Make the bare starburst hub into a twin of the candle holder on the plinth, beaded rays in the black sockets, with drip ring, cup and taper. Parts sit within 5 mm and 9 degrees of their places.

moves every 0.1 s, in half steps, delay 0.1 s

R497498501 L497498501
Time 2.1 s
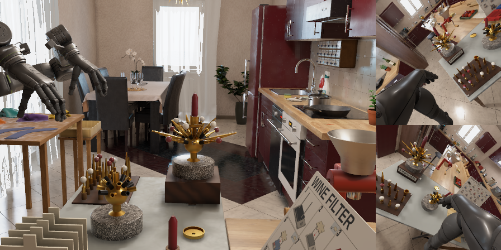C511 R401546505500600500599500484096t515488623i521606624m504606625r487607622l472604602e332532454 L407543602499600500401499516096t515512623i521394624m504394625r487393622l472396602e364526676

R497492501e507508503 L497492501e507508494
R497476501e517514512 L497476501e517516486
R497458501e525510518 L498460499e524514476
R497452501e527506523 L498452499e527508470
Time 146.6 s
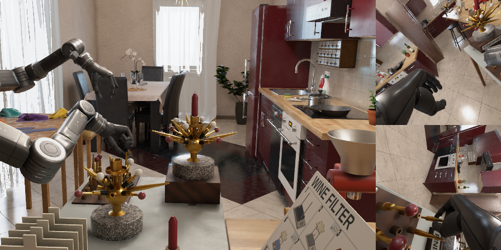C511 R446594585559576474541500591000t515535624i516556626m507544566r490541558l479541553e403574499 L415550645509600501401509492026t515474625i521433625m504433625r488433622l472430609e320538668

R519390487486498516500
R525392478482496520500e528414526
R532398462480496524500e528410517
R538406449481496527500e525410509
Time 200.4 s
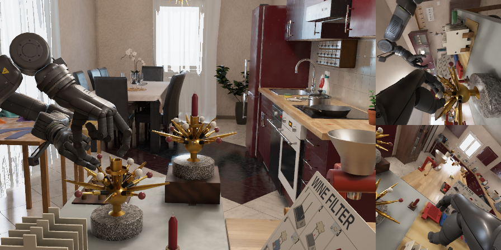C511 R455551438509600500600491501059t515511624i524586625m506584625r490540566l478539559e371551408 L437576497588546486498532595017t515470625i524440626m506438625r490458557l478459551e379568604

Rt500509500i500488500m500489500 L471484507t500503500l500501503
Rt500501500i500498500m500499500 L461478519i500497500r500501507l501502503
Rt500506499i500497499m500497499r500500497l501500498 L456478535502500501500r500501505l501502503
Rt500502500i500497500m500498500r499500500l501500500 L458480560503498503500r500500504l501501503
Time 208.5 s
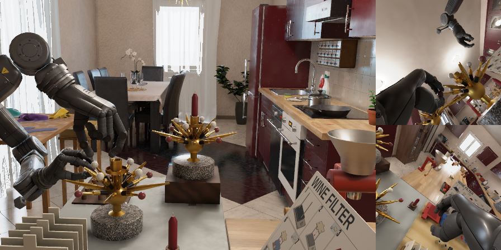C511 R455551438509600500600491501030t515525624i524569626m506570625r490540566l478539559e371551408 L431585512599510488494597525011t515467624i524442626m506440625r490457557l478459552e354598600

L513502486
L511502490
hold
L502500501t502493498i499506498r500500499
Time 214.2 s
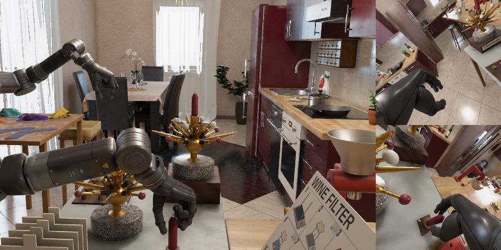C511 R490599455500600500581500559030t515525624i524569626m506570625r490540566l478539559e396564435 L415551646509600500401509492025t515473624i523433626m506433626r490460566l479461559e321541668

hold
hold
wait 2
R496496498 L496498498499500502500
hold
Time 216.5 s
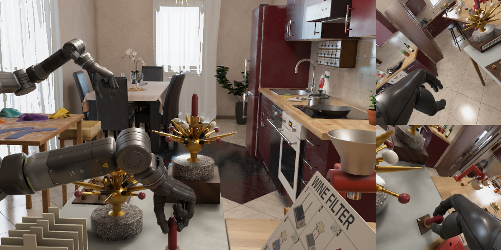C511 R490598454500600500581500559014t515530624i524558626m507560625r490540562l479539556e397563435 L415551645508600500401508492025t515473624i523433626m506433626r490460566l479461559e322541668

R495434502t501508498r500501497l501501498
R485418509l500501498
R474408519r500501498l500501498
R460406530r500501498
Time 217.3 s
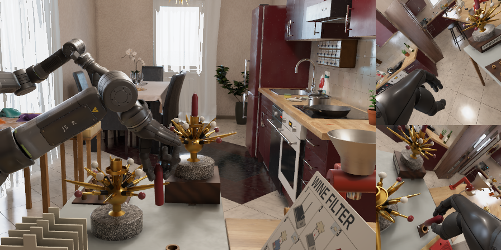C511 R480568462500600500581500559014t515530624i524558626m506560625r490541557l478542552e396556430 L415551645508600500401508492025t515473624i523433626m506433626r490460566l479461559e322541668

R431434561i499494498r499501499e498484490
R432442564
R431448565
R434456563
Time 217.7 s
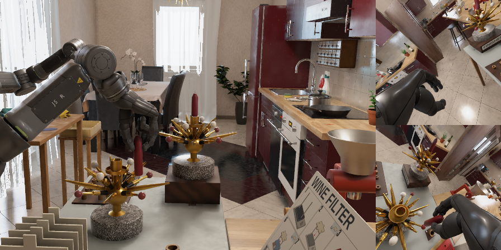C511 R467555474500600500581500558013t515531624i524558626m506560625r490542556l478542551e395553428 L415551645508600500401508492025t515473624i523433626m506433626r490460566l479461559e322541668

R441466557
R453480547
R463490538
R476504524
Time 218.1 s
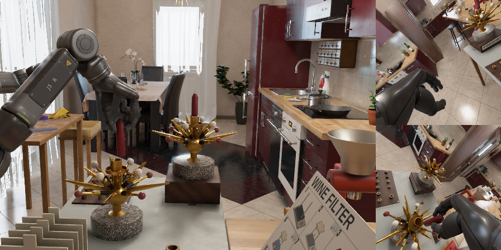C511 R456548486500600500581500559013t515531624i524558626m506560625r490542556l478542551e397552430 L415551645508600500401508492025t515473624i523433626m506433626r490460566l479461559e322541668

R486512511
R495512502
Rt500509497
hold
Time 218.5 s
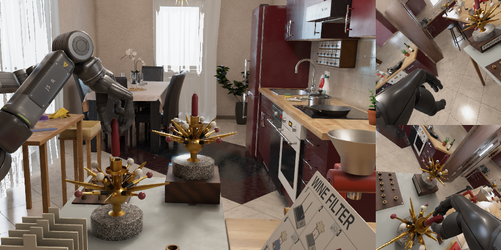C511 R452550490500600500581500559013t515531624i524558626m506560625r490542556l478542551e397554430 L415551645508600500401508492025t515473624i523433626m506433626r490460566l479461559e322541668

hold
hold
hold
hold
R499500497
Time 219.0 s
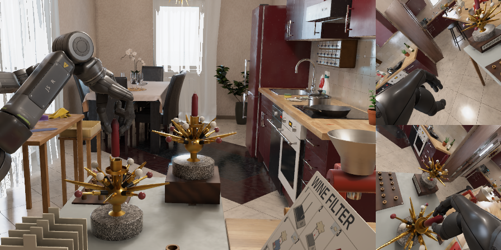C511 R452550490500600500581500559013t515531624i524558626m506560625r490542556l478542551e397554430 L415551645508600500401508492025t515473624i523433626m506433626r490460566l479461559e322541668

hold
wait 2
R499498502
R501500503499500502500
R499506502
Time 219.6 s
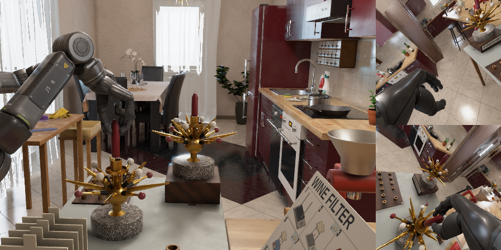C511 R453551490500600500581500559013t515531624i524558626m506560625r490542556l478542551e397554430 L415551645508600500401508492025t515473624i523433626m506433626r490460566l479461559e322541668

R497510501
R497512501
R498512499 L496498498
R498514499
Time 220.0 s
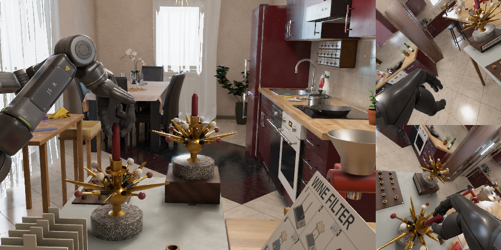C511 R453553490499600499581501559013t515531624i524558626m506560625r490542556l478542551e397555430 L415551645508600500401508492025t515473624i523433626m506433626r490460566l479461559e322541668

R496516498
R496518498
R498518499
R498516499
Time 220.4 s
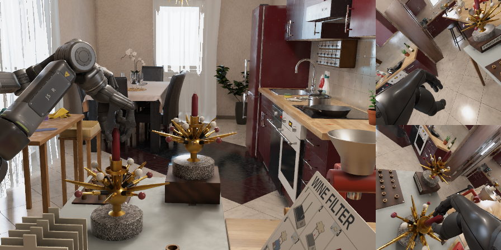C511 R453556490499600500581501559013t515531624i524558626m506560625r490542556l478542551e395556429 L415551645508600500401508492025t515473624i523433626m506433626r490460566l479461559e322541668

R498514499
R498508499
hold
hold
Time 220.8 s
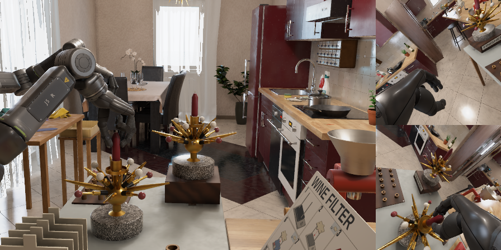C511 R453559490499600500581501559013t514531624i524558626m506560625r490542556l478542551e394558428 L415551645508600500401508492025t515473624i523433626m506433626r490460566l479461559e322541668

hold
L497484497e502490501
L494468495500502500500
L486450492498506504500
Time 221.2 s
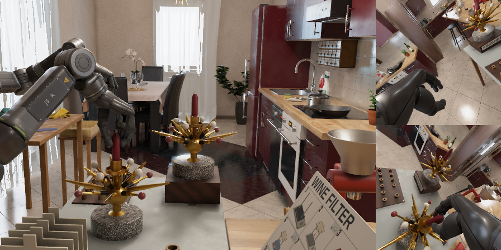C511 R453559490499600500581501559013t514531624i524558626m506560625r490542556l478542551e394558428 L415549645508600500401508492025t515473624i523433626m506433626r490460566l479461559e322541668

L480440486496512509500
L473426481493518515500
L466418474493522516500
L458414468493520515500
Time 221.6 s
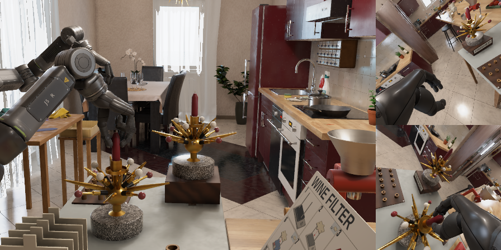C511 R453559490499600500581501559013t514531624i524558626m506560625r490542556l478542551e394558428 L410537642501600496400501501025t515473624i523433626m506433626r490460566l479461559e326536667

L451414463496514509500
L446422458498504504500e506458496
L439430455502496496500e484452502
L432446452504486491500e469462506
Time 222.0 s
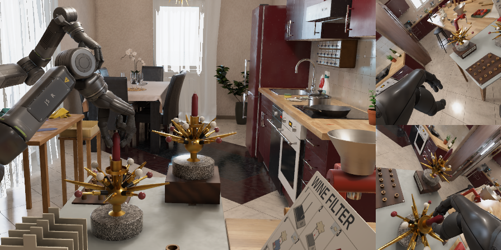C511 R453559490499600500581501559013t514531624i524558626m506560625r490542556l478542551e394558428 L401521635496600494400496508025t515473624i523433626m506433626r490460566l479461559e332529666

L425458447507480485500e459470508
L429466448507480485500e463468505
L435466453506482487500e469462501
L451468463503488493500e477462498
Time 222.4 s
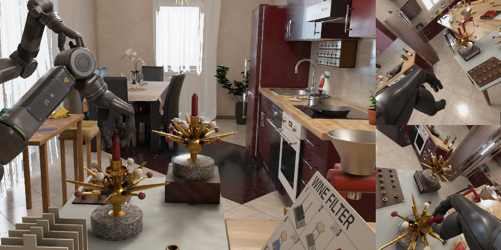C511 R453559490499600500581501559013t514531624i524558626m506560625r490542556l478542551e394558428 L387512625506600499400506496025t515473624i523433626m506433626r490460566l479461559e324521667

L464474473502494496500e484470497
L481484485e491478496
L492492494e496490498
hold
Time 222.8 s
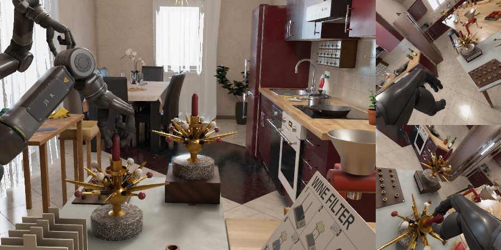C511 R453559490499600500581501559013t514531624i524558626m506560625r490542556l478542551e394558428 L381508620509600501401509491025t515473624i523433626m506433626r490460566l479461559e321515666

hold
hold
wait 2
L503500499
hold
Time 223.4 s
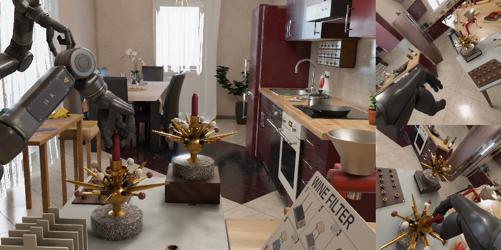C511 R453559490499600500581501559013t514531624i524558626m506560625r490542556l478542551e394557428 L381508620509600501401509492025t515473624i523433626m506433626r490460566l479461559e320515666

L501498498
hold
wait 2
R498500499500498500500t501504499i499497499m500498499
Rt500499500i500499500m500499500
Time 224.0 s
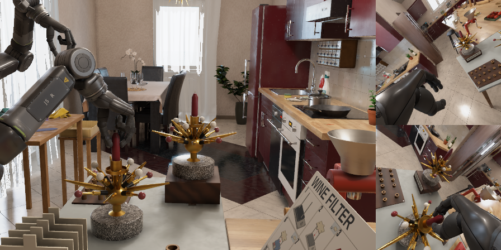C511 R453559490499600500581501559013t514531624i524558626m506560625r490542556l478542551e394557428 L381508620509600501401509492025t515473624i523433626m506433626r490460566l479461559e321515666

Ri500501500m500501500
Rt500499500i500502500m500502500
R500500500500502500500t500499500i500503500m500503500
R500496500t500497500i500503500m500503500
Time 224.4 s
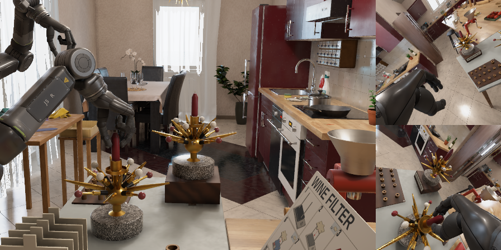C511 R453559490499600500580501559016t514529624i524559626m506561625r490542556l478542551e394558428 L381508620509600501401509492025t515473624i523433626m506433626r490460566l479461559e321515666

R500484500t500497500i500503500m500504500
R497470501i500506500r500499502l501498502
R490456507t501500500m500502500r500498506l500499503
R481448513r500500505l501498506
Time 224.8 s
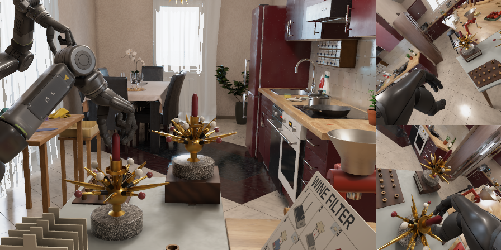C511 R453557490499600500581501559024t514526624i524564626m506565625r490542557l478541552e395556429 L381508620509600501401509492025t515473624i523433626m506433626r490460566l479461559e321515666

R464446526r500500503l500499504
R447450535r500500502l500500503e516464507
R437458542r500500502l500500502e510458498
R437468542r500500502e507456494
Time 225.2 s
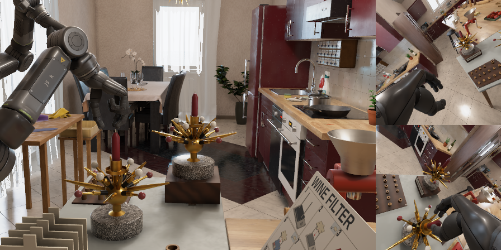C511 R446547495499600500581501559025t515527624i524567626m506566625r490541562l478540557e399551432 L381508620509600501401509492025t515473624i523433626m506433626r490460566l479461559e321515666

R446478537r500500502e503462493
R456488529l501500501e500468491
R476492515r500500501e500482496
Rr500499501e499494497
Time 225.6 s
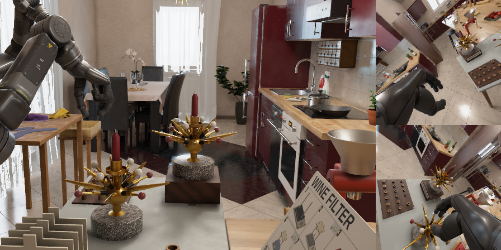C511 R436542502500600499581501559025t515527624i524567626m506566625r490541565l478540559e400543430 L381508620509600501401509492025t515473624i523433626m506433626r490460566l479461559e321515666

hold
hold
hold
hold
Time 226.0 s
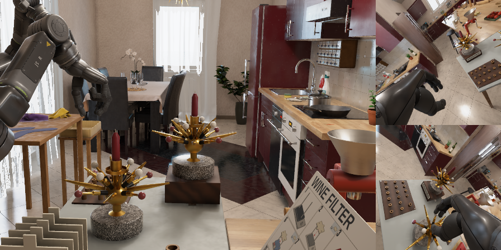C511 R434542503499600500581501559025t515527624i524567626m506566625r490540566l479540559e399542430 L381508620509600501401509492025t515473624i523433626m506433626r490460566l479461559e321515666

hold
hold
hold
hold
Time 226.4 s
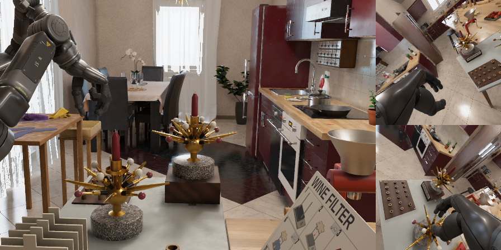C511 R434542503499600500581501559025t515527624i524567626m506566625r490540566l479540559e399542430 L381508620509600501401509492025t515473624i523433626m506433626r490460566l479461559e321515666

hold
hold
hold
hold
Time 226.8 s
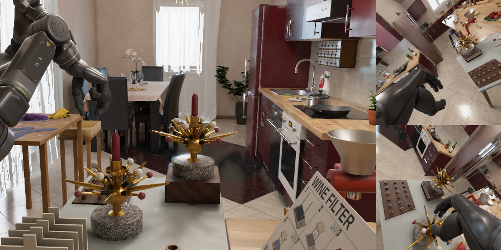C511 R435542503499600500581501559025t515527624i524567626m506566625r490540566l479540559e399542430 L381508620509600501401509492025t515473624i523433626m506433626r490460566l479461559e321515666

done
